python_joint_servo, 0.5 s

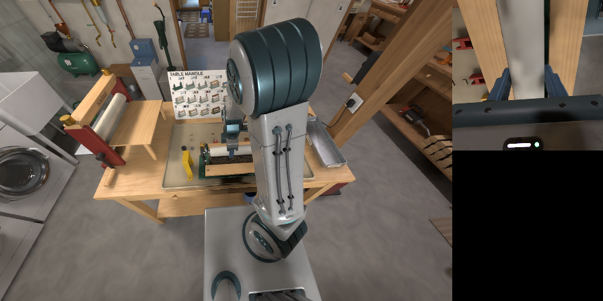R joints -36 18 -24 129 13 35 -89, 421 92 151, 0 0 -100, -100 -1 0, 47. Torso joints 600. Base. Camera -3 145 742, 59 -4 -81, -7 -100 0
arm.servo_j([-0.621, 0.312, -0.421, 2.260, 0.230, 0.603, -1.548])
arm.gripper.move(0.047)
torso.move(0.600)
base.move(0.000, 0.000, 0.000)

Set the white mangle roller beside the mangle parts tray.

arm.servo_j([-0.640, 0.266, -0.439, 2.246, 0.188, 0.657, -1.511])
arm.gripper.move(0.037)
